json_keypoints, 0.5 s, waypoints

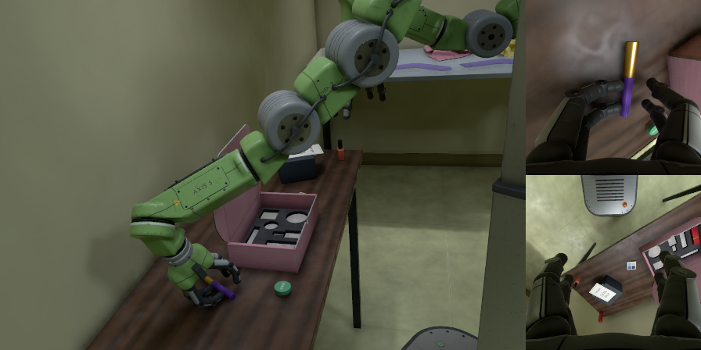R 318 23 288, 0 0 -100, 0 100 0, 126, tips 18 -74 147, 18 74 147, -18 74 147, -18 -74 147. L 344 525 5, -1 -37 -93, -1 -93 37, 33, tips 18 55 147, 18 6 136, -18 5 136, -18 54 146. Base. Camera -370 949 673, 69 -58 -44, -69 -72 -12
{"right": {"points": [317.9, 23.7, 407.9, 317.6, -49.6, 288.0, 317.6, 96.5, 287.8], "thumb": [18.4, -73.8, 146.7], "index": [18.4, 73.6, 146.7], "middle": [-18.4, 73.6, 146.7], "ring": [-18.4, -73.6, 146.7]}, "left": {"points": [344.4, 569.5, 116.0, 343.3, 500.2, 14.6, 343.9, 549.4, -5.2], "thumb": [18.4, 54.9, 146.6], "index": [18.4, 5.8, 136.0], "middle": [-18.4, 5.3, 136.2], "ring": [-18.4, 54.2, 146.2]}, "base": [0.0, 0.0, 0.000]}

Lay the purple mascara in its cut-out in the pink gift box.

{"right": {"points": [317.2, 23.7, 408.1, 317.1, -49.4, 288.1, 317.1, 96.7, 288.0]}, "left": {"points": [344.6, 569.5, 116.1, 343.6, 507.3, 11.8, 344.0, 542.3, -2.3], "thumb": [18.4, 38.7, 147.2], "index": [18.4, 6.0, 135.9], "middle": [-18.4, 5.9, 135.9], "ring": [-18.4, 46.2, 147.2]}, "base": [0.2, -0.1, 0.000]}
